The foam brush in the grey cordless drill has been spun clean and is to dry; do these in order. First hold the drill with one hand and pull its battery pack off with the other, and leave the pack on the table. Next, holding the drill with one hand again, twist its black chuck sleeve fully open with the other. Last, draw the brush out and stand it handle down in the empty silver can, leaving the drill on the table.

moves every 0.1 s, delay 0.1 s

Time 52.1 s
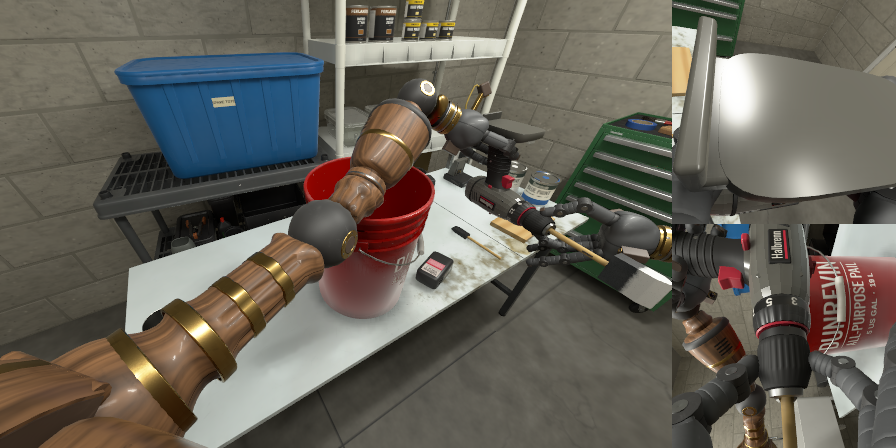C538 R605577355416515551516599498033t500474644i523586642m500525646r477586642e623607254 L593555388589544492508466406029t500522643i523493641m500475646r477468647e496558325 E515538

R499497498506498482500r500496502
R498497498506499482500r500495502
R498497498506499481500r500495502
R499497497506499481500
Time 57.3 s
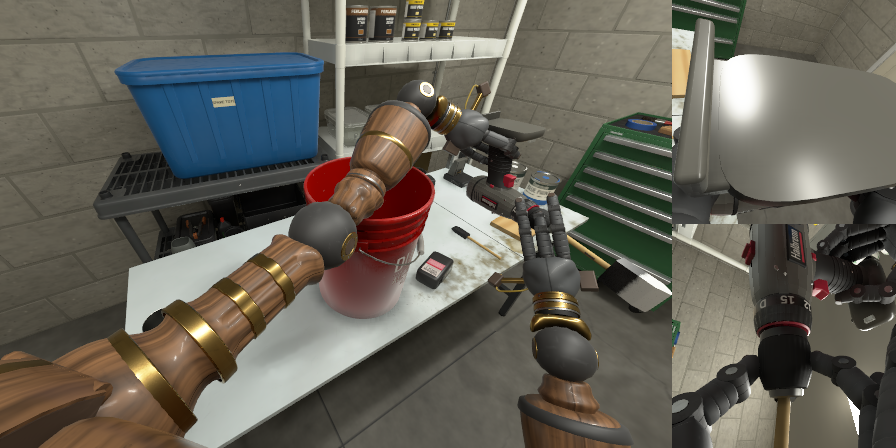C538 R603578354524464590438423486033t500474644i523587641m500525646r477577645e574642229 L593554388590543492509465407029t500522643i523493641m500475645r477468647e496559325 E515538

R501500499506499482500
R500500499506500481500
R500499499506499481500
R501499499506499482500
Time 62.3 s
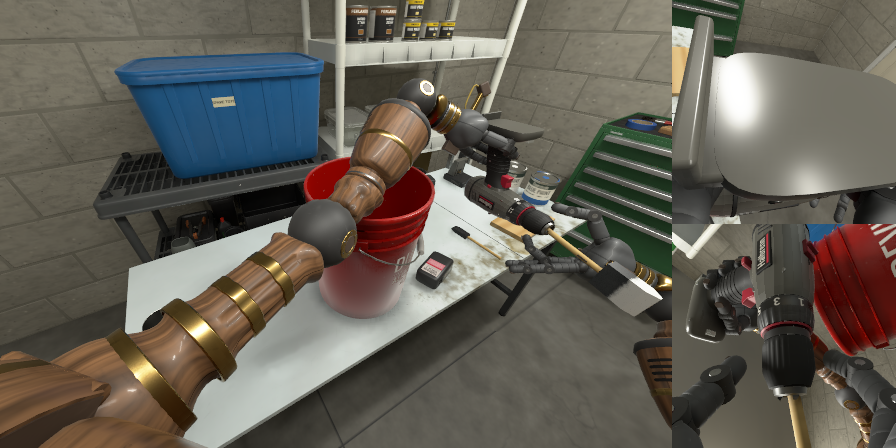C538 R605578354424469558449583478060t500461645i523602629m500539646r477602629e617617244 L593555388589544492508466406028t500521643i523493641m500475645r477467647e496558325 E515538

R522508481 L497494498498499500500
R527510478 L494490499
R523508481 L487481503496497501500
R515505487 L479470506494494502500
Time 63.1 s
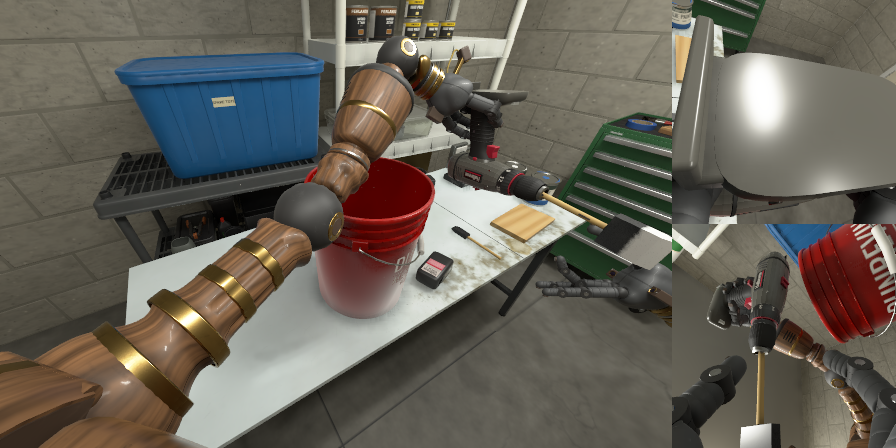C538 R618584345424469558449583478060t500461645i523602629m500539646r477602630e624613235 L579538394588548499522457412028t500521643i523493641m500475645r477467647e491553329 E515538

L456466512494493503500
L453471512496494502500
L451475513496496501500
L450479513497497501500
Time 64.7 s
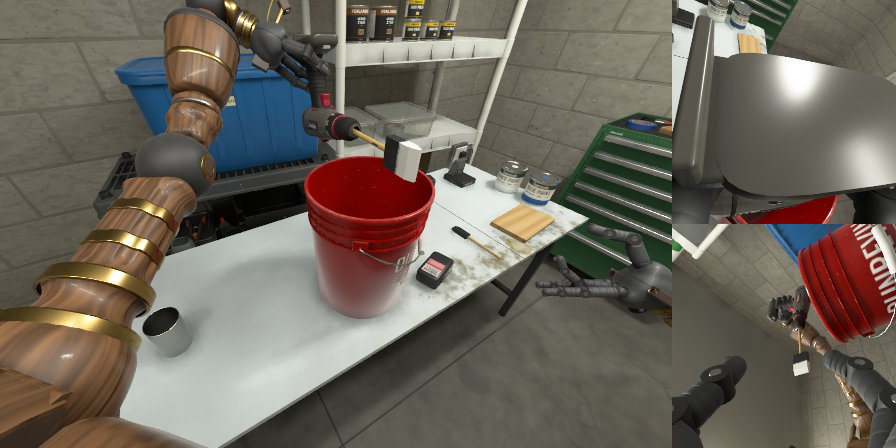C538 R618583345424469558449583478060t500461645i523602629m500539646r477602630e625613235 L490521415589546504527456414028t500521643i523493641m500475645r477467647e444540341 E515538

L447508501503502497500
L447509500503501497500
L448514499502501497500
L450517498502500497500
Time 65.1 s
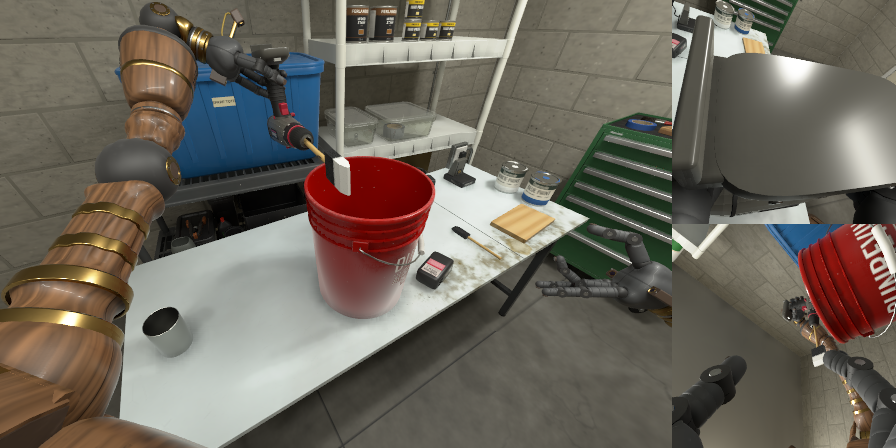C538 R618583345424469558449583478060t500461645i523602629m500539646r477602630e625613235 L467526417591542505523460411028t500521643i523493641m500475645r477467647e430541340 E515538

L453522499502499499500
L457527499502499501500
L463532500501499503500
L471537501500499507500
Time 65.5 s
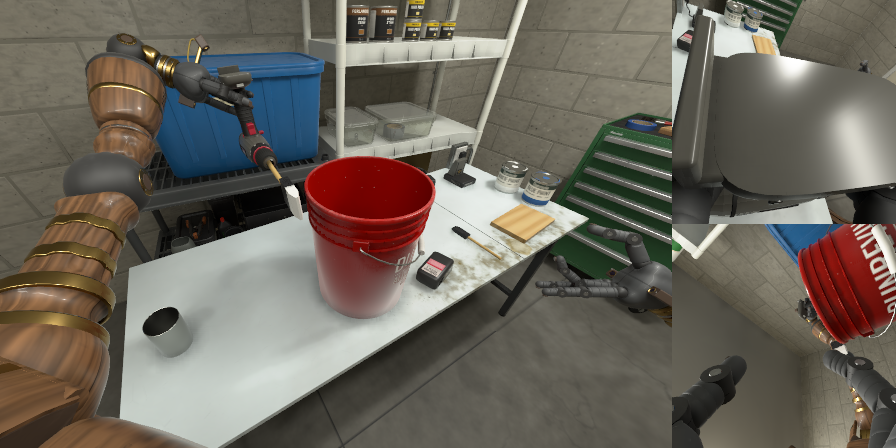C538 R618583345424469558449583478060t500461645i523602629m500539646r477602630e625613235 L447538418591541508524465409028t500521643i523493641m500475645r477467647e419546337 E515538

R501499498 L482541502499500511500
L491544503499501514500
L500544504499502516500
L506541503500504517500
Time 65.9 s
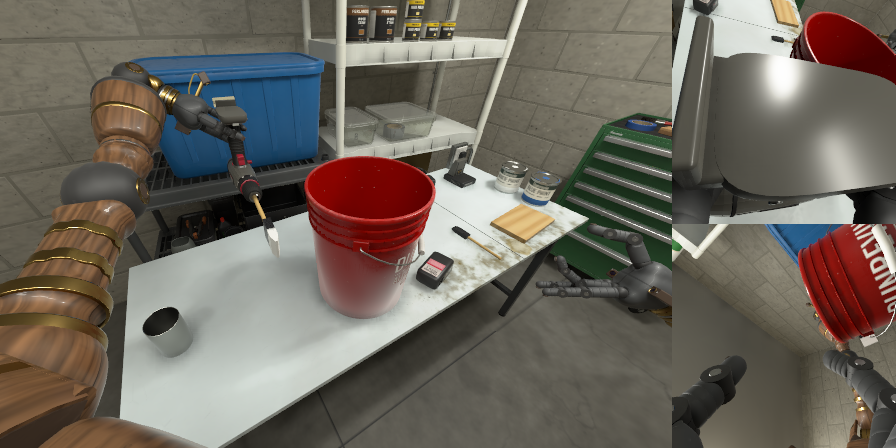C538 R619583345424469558449583478060t500461645i523602629m500539646r477602630e625613235 L439559420582556508529470409028t500521643i523493641m500475645r477467647e416549337 E515538

L509536502501506517500
L509531501501507517500
L509527499502508517500
L510524497502510516500
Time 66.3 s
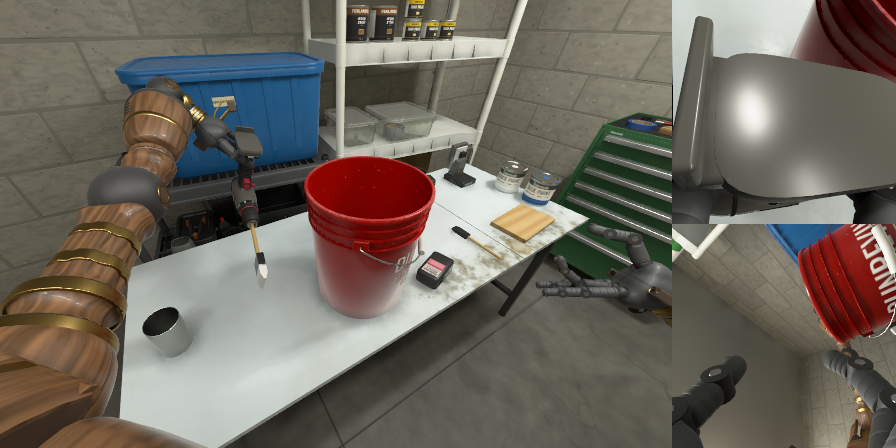C538 R619583345424469558449583478060t500461645i523602629m500539646r477602630e625613235 L443576422566575502527479406028t500521643i523493641m500475645r477467647e422551339 E515538

L509522497502511516500
L508518497503512515500
L508516496502512514500
L507514496502513514500
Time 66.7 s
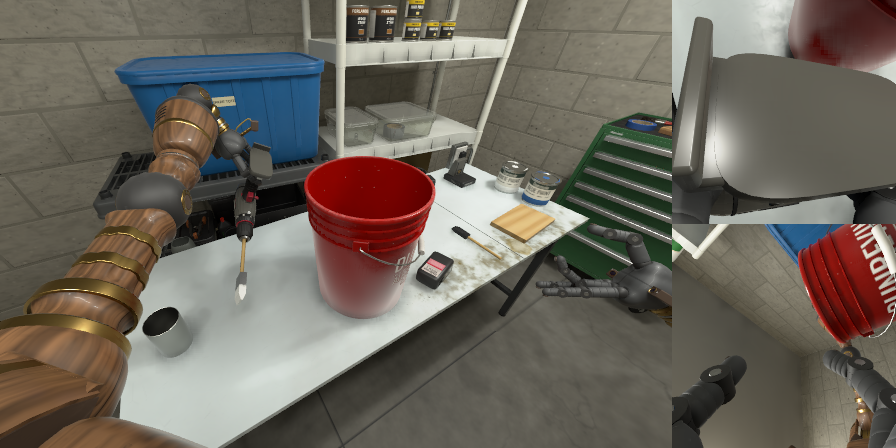C538 R619583345424469558449583478060t500461645i523602629m500539646r477602630e625613235 L446588422548588497513489401029t500521643i523493641m500475645r477467647e430555340 E515538

L506512496502514513500
L506511496502514513500
L505510496502515512500
L505509495501516512500
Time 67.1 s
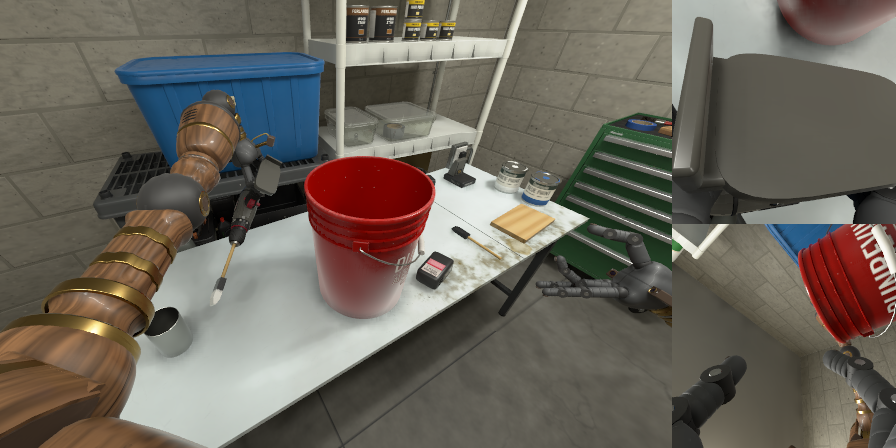C538 R619583345424469558449583478060t500461645i523602629m500539646r477602630e625613235 L448596421530595492494494400029t500521643i523493641m500475645r477468647e436556341 E515538

L504507495501516512500
L504506495501516511500
L504506495501516511500
L503506496501516511500
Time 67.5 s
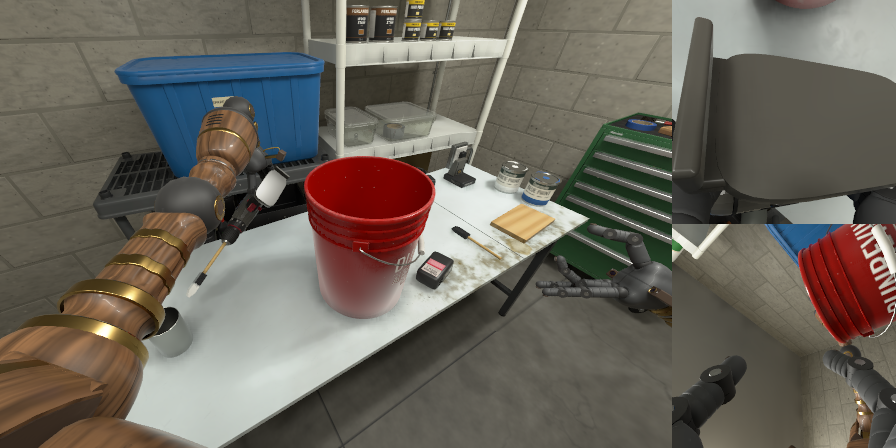C538 R619583345424469558449583478060t500461645i523602629m500539646r477602630e625613235 L450601420514598489470493405029t500521643i523493641m500475645r477468647e442558342 E515538

L503506496500517510500
L503505496500517509500
L502506496500517509500
L502508496499517509500
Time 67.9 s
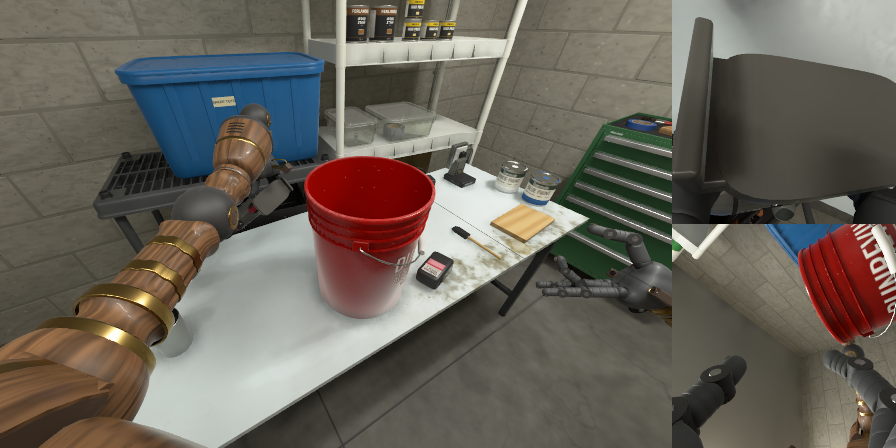C538 R619583345424469558449583478060t500461645i523602629m500539646r477602630e625613235 L451606419499599487448489416029t500521643i523493641m500475645r477468647e447562341 E515538

L502509497500517509500
L502513497501517509500
L500520496502517508500
L500527496503515506500
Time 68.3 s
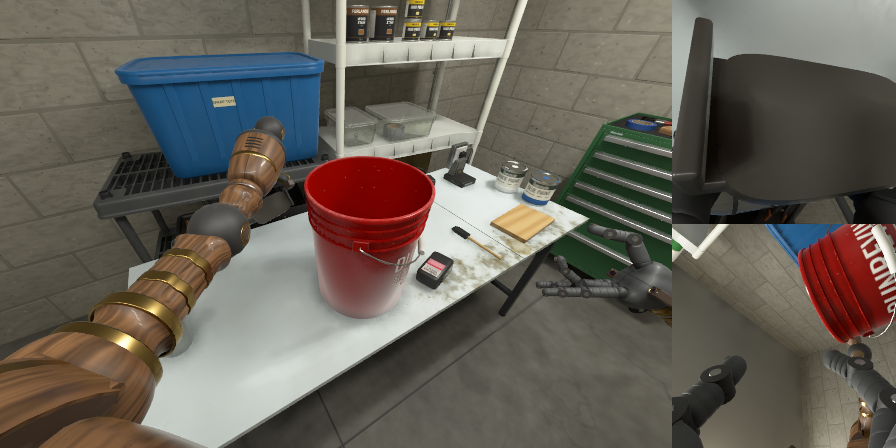C538 R619583345424469558449583478060t500461645i523602629m500539646r477602630e625613235 L451614418485598489429482432029t500521643i523493641m500475645r477468647e451569340 E515538

L502534495505511503500
L504537494507508502500
L506535494
L508530495503501501500
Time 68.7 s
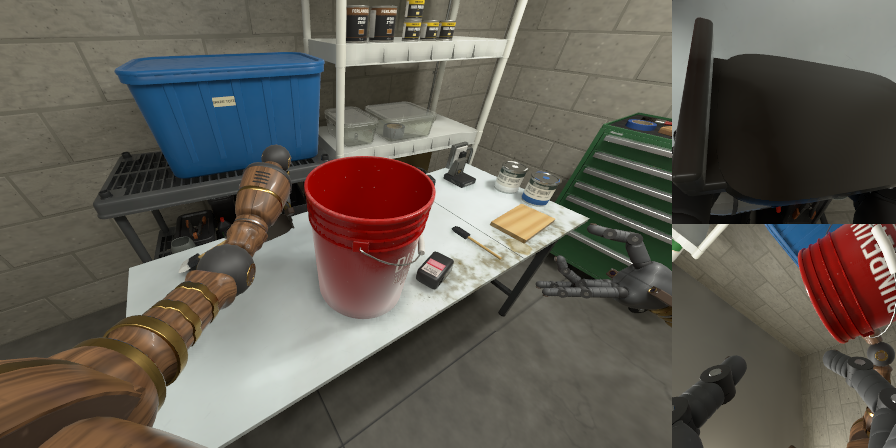C538 R619583345424469558449583478060t500461645i523602629m500539646r477602630e625613235 L452631416482598498419484443029t500521643i523493641m500475645r477468647e451588334 E515538

L507524497503500501500
L505522498
L502517499
L501514499
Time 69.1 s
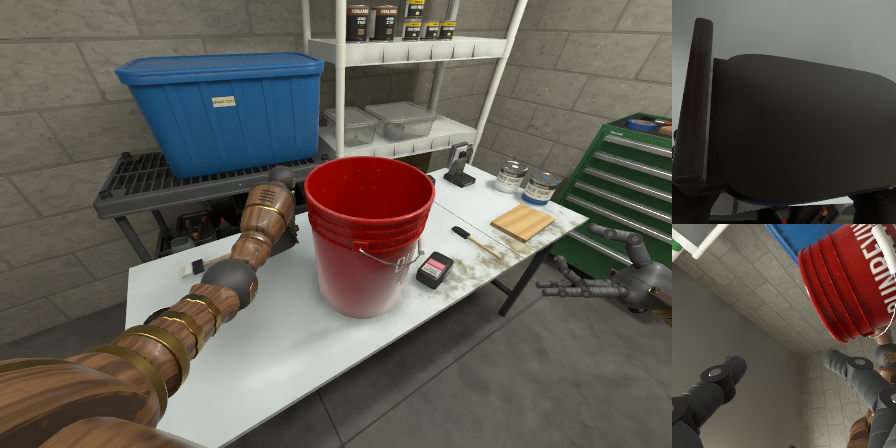C538 R619583345424469558449583478060t500461645i523602629m500539646r477602630e625613235 L454644415483598499419485443029t500522643i523494641m500475645r477468647e452595331 E515538

L501511499
L501514499
L500516499
L500518499i500507496m500522492r500526494
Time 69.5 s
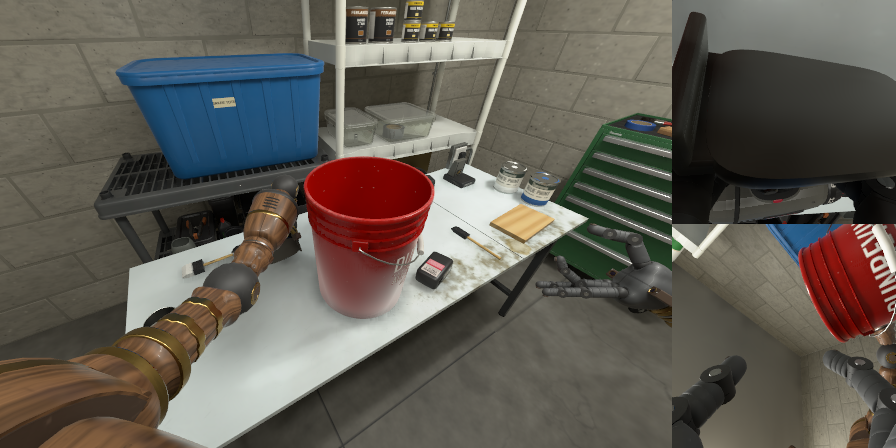C538 R618583345424469558449583478060t500461645i523602629m500539646r477602630e624613236 L454650416481598501420484443027t500521643i523491642m500476645r477469647e452596331 E515538

L500515500t500469483i500513494m500523492r500527493
L500512500t500470484i500516492r500523494
L500508500t500471485i500517493
L500504500t500475487i500515494m500513496r500514497
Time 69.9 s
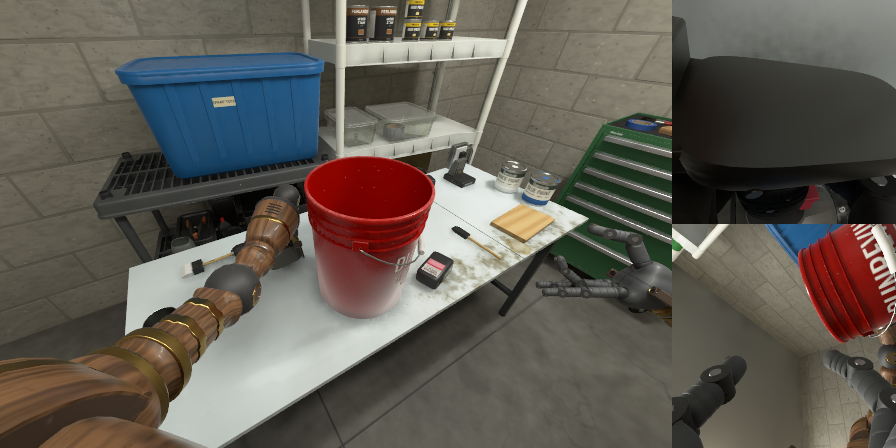C538 R619583345424469558449583478060t500461645i523602629m500539646r477602630e625613235 L454657415480598499420483443006t500511640i523494639m500488641r477482645e453597331 E515538

L500501500
L500500500i500514494
Lt500474486i500514494
hold
hold
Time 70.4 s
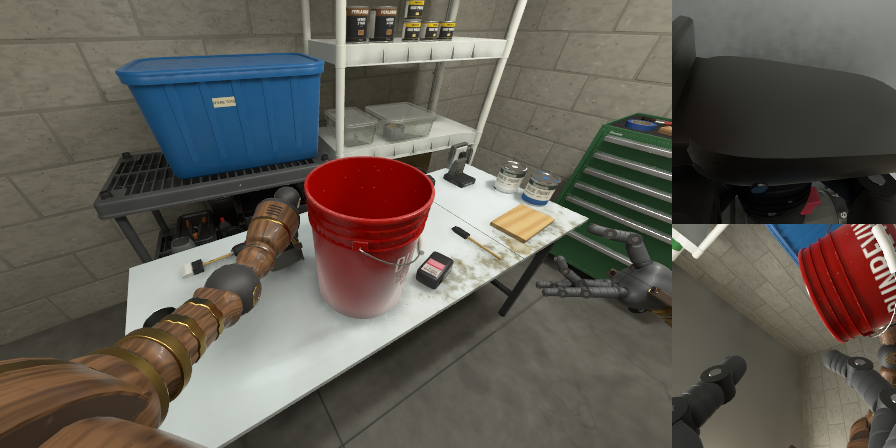C538 R619583345424469558449583478060t500461645i523602629m500539646r477602630e625613235 L454658415480598500420484443004t500511640i523496639m500490641r477485646e453597331 E515538

hold
R500500500
hold
R500500500
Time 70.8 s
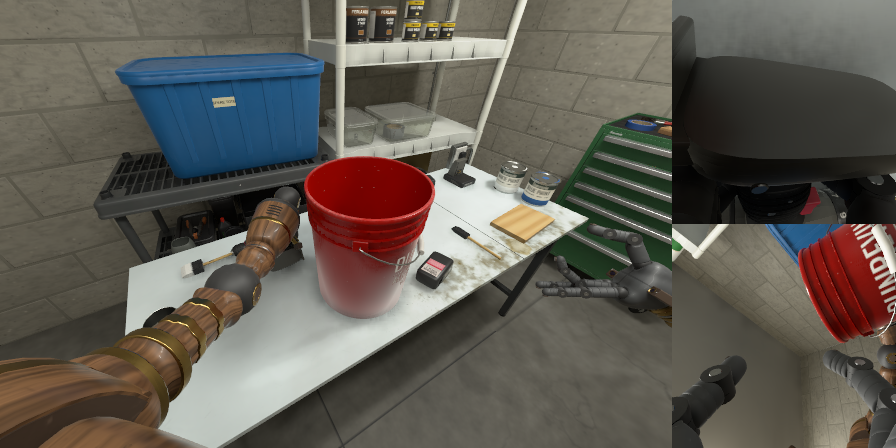C538 R619584345424469558449583478060t500461645i523602629m500539646r477602630e625613235 L454658415480598500420484442003t500511641i523496639m500490641r477484646e453597331 E515538

Li500514493m500510497r500512496
hold
hold
L500499500501501498500t500487494i500507497m500505499r500506498
Lt500501500i500500501m500501500r500500501
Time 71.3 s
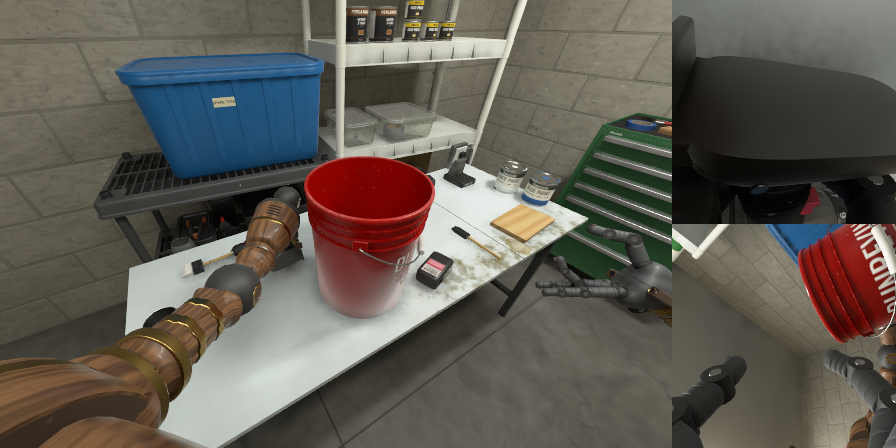C538 R619584345424469558449583478060t500461645i523602629m500539646r477602630e624613235 L454658415480598500420484443003t500511641i523496639m500489642r477485646e453597331 E515538

L500499500t500501500i500498501m500499500r500498500
Lt500502500i500497501m500497500r500497500
Lt500502500i500497500m500496500r500496500
Lt500509501i500489502m500490501r500491500
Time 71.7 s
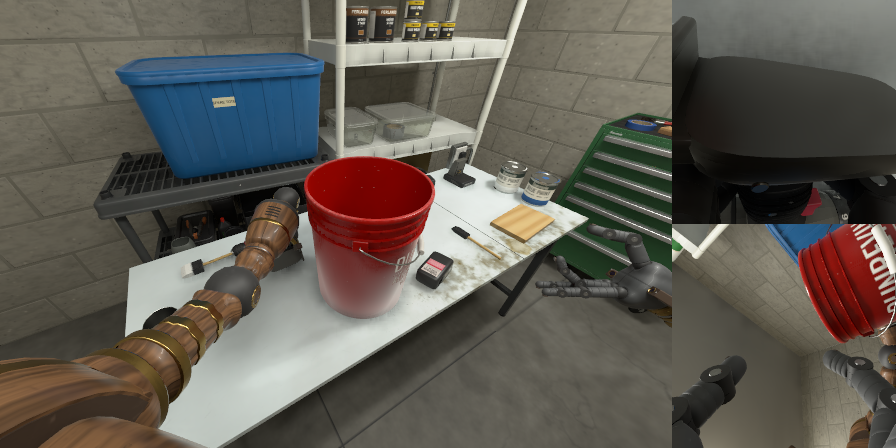C538 R619584345424469558449583478060t500461645i523602629m500539646r477602630e624613235 L454658415481598501419485443008t500514641i523493640m500487642r477483646e453598330 E515538

Lt500523503i500474505m500477504r500483501
Lt500530503i500467505m500477504r500483501
Li500467502m500479502r500487500
Lt500511501i500476500
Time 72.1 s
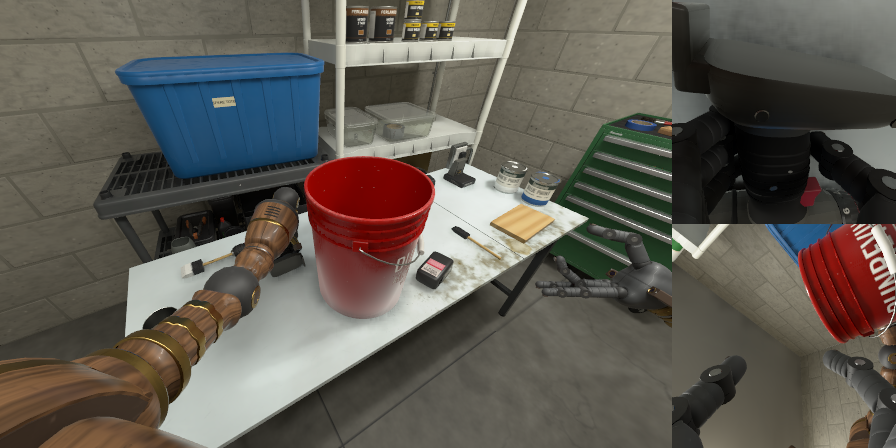C538 R619584345424469558449583478060t500461645i523602629m500539646r477602630e624613235 L454658415482598501419485443044t500531644i523471645m500468646r477469647e453598330 E515538

Lt500501500i500495500m500495500r500497499
Li500507501m500502500r500499500
Li500511501
Lm500504500
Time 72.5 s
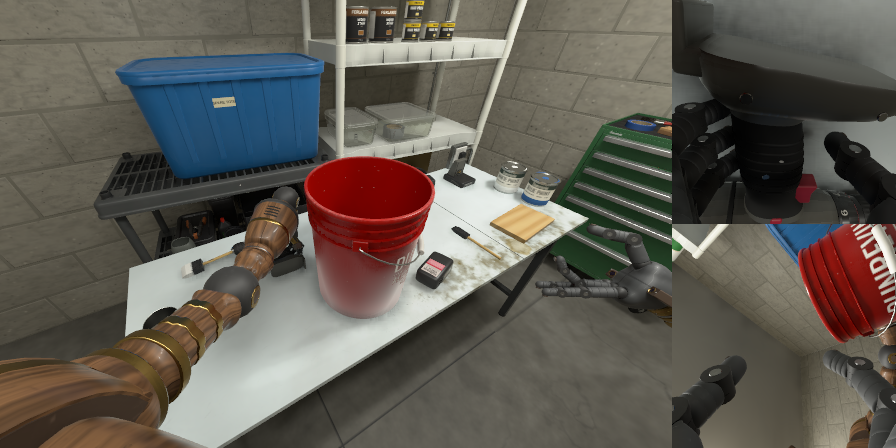C538 R619584345424469558449583478060t500461645i523602629m500539646r477602630e624613236 L454658416482598501419485443065t500541645i523454646m500458646r477462646e453598330 E515538

hold
hold
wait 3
L500500500
L501501501
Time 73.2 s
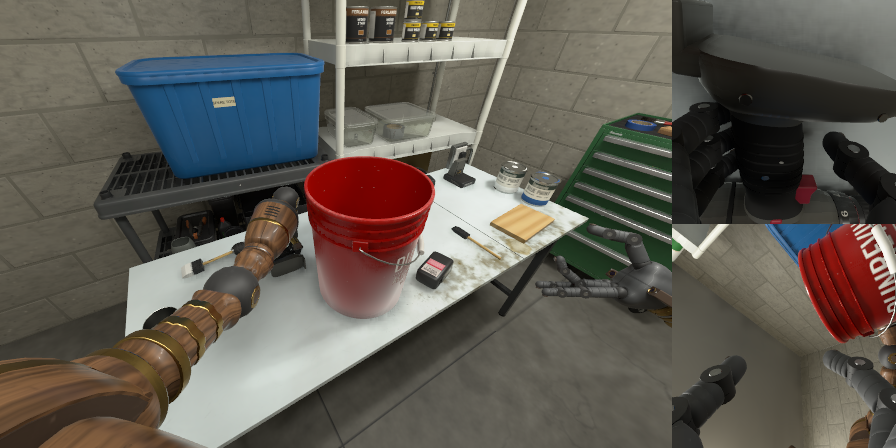C538 R619584345424469558449583478060t500461645i523602629m500539646r477602630e624613235 L454658415482598501419485443061t500540645i523461647m500462646r477462647e453598330 E515538

L501500502
hold
hold
hold
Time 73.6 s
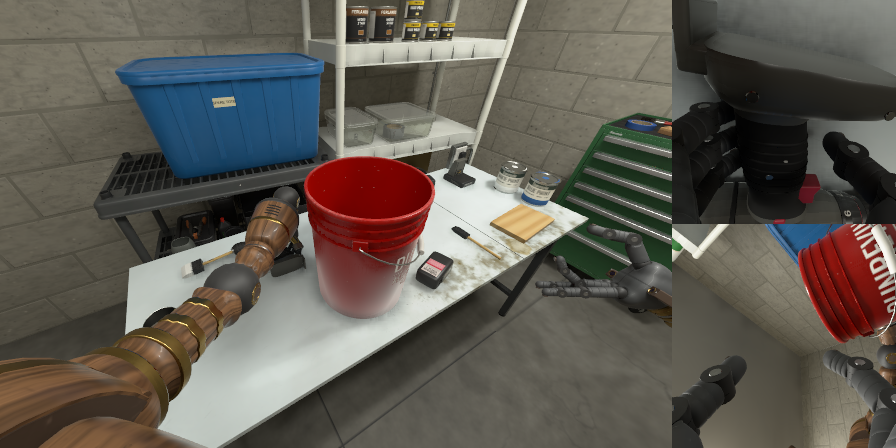C538 R619584345424469558449583478060t500461645i523602629m500539646r477602630e624613235 L455658416482598501419485443061t500540645i523461647m500462646r477462647e453596331 E515538

L500494500t500506500i500494500m500494500r500494500
L500485500t500514500i500486500m500485500r500486500
L499474500t500519500i500481500m500481500r500481500
L498467499
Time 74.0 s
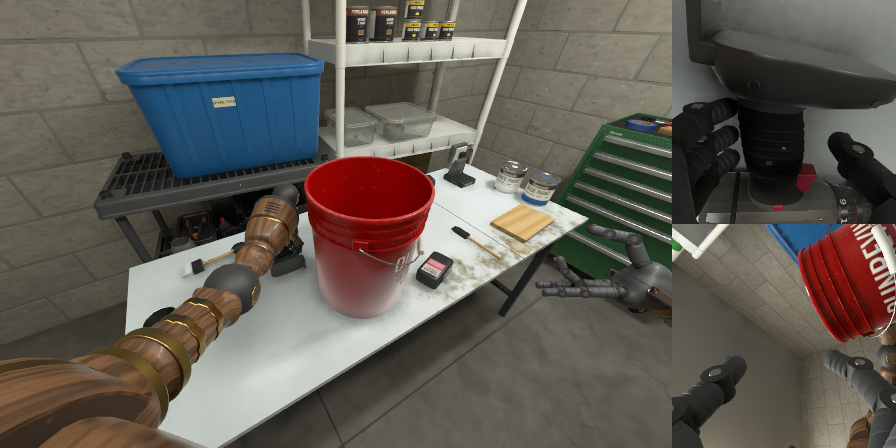C538 R619584345424469558449583478060t500461645i523602629m500539646r477602630e624613235 L455654416482598501419486443076t500547645i523453647m500453647r477453647e453597331 E515538

L496468499m500492500
L495475499
L497486499
hold
